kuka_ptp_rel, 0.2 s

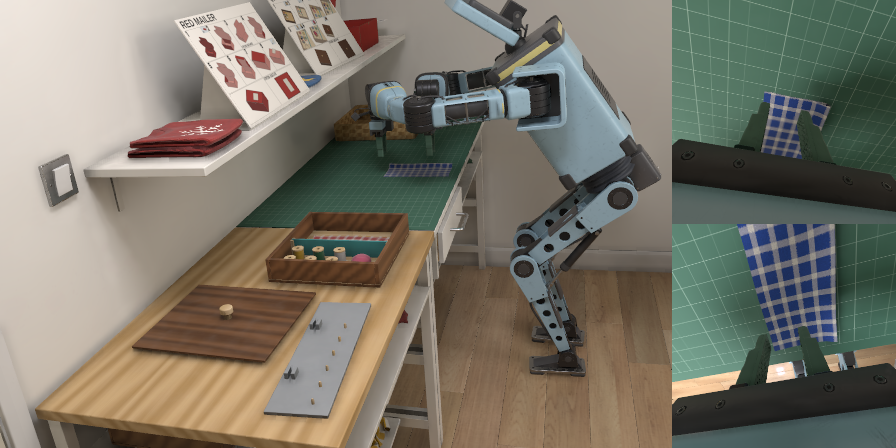R joints 114 -3 -80 91 81 -100 93, 424 101 84, 1 1 -100, 0 -100 -1, 34. L joints 120 21 -83 78 -94 94 -124, 596 101 84, 0 -1 -100, -1 -100 1, 34. Torso joints 311. Base. Camera -19 2326 749, 32 -87 -37, -95 -30 -11

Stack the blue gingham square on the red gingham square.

R: PTP_REL {A1 -1.86, A2 4.17, A3 -0.59, A4 6.86, A5 -0.71, A6 0.06, A7 2.52}
L: PTP_REL {A1 -1.09, A2 -2.30, A3 -0.62, A4 0.90, A5 -0.86, A6 -0.94, A7 3.16}
